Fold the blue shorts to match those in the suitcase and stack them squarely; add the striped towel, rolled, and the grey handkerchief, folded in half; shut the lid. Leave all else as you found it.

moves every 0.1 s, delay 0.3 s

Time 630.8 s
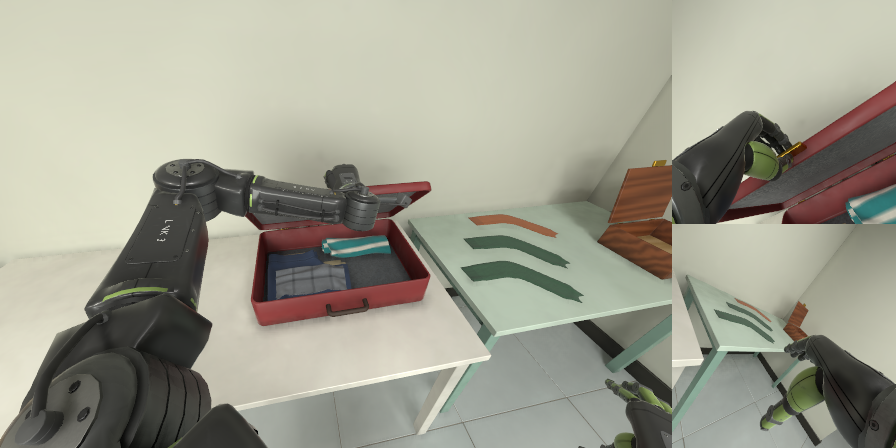C535 R623632288530587540553450569096t515487623i522606624m504607626r487607622l472604602e625574185 L507574399487570571512572431003t515460623i522442625m505441625r487441622l472443609e441547340 E537534

Re500501501 Le500526500
Le501527499
Le502526499
Le503527498
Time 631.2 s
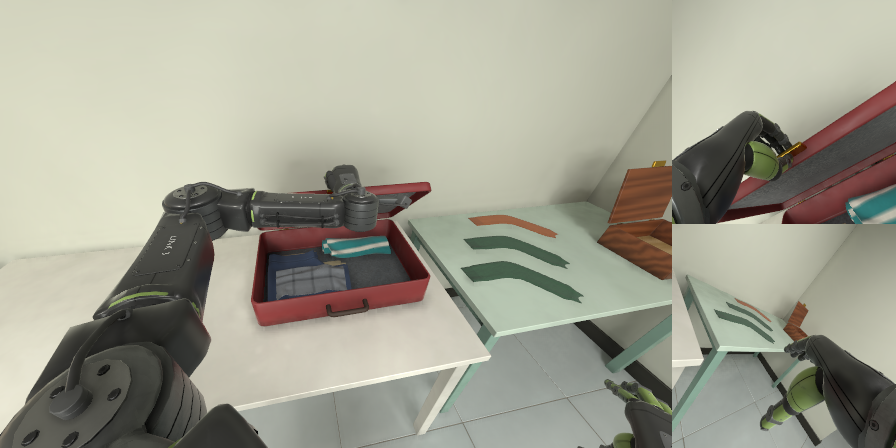C535 R623632288530587540553450569096t515487623i522606624m504607626r487607622l472604602e626574185 L507574399487570571512572431003t515460623i522442625m505441625r487441622l472443609e440561341 E537534

L502500499500501499500e506527498
Le506526497
Le508528496
Le510531494
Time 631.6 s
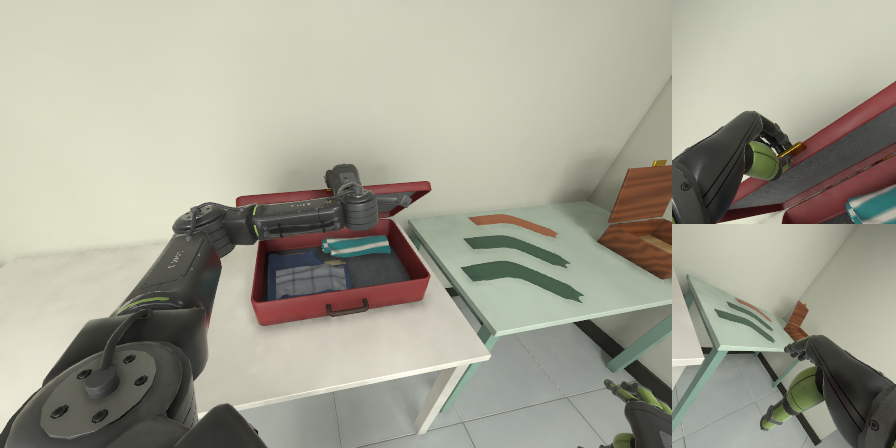C535 R623632288530587540553450569096t515487623i522606624m504607626r487607622l472604602e626574185 L507574399487570571512572431003t515460623i522442625m505441625r487441622l472443609e441572340 E537534

Le512531493
Le514531492
Le516530491
L503499499e518530490
